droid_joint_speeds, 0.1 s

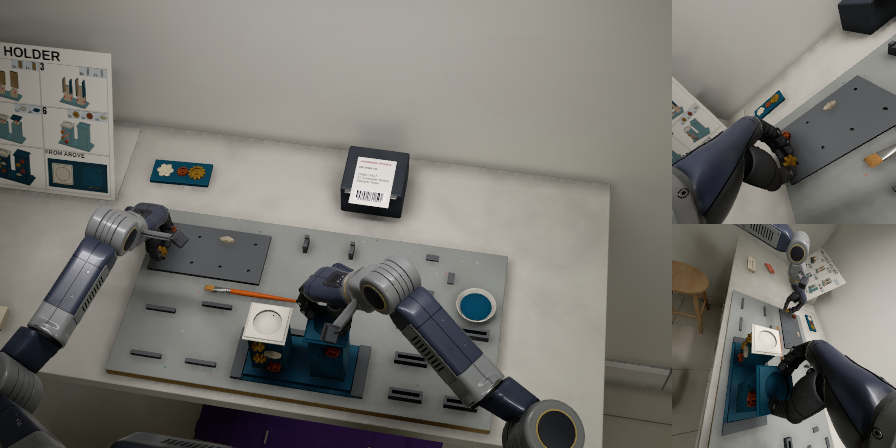R joints 35 88 -69 90 91 -73 -6, 510 -51 186, 1 0 -100, 50 87 0, 42, tips 15 18 124, 23 75 125, 7 75 125, -10 40 66, -21 39 59. L joints 40 74 -70 60 56 -63 17, 682 299 62, 0 0 -100, -100 0 0, 14, tips 15 -30 125, 24 -60 126, 6 -59 125, -9 -40 59, -21 -37 56. Torso joints 487. Base. Camera -311 -239 1621, 57 12 -81, 18 -98 -2

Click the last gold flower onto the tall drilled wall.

[0.00, 0.00, 0.00, 0.00, 0.00, 0.00, 0.00, 0.56, 0.000, 0.000, 0.000, 0.000, 0.000, 0.000, 0.000, 0.000, 0.000, 0.000, 0.000, 0.000, 0.000, 0.000, 0.000, 0.02, 0.00, 0.00, 0.05, -0.01, -0.02, 0.02, 0.99, 0.000, 0.000, 0.000, 0.000, 0.000, 0.000, 0.000, 0.000, 0.000, 0.000, 0.000, 0.000, 0.000, 0.000, 0.000, 0.000, 0.000, 0.000, 0.00]
